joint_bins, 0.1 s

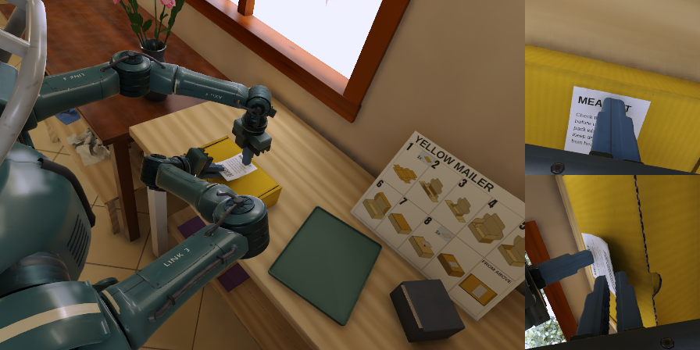R joints 88 -8 -113 92 -154 83 22, 501 128 96, 87 9 -49, -49 -6 -87, 8. L joints 88 17 -95 54 -88 84 -137, 604 134 88, 1 0 -100, 10 -99 0, 0. Torso joints 357. Base. Camera 125 -396 773, 51 48 -71, 80 -57 18

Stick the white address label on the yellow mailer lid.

128 128 128 137 128 136 132 21 128 128 128 128 128 128 128 0 128 128 128 128
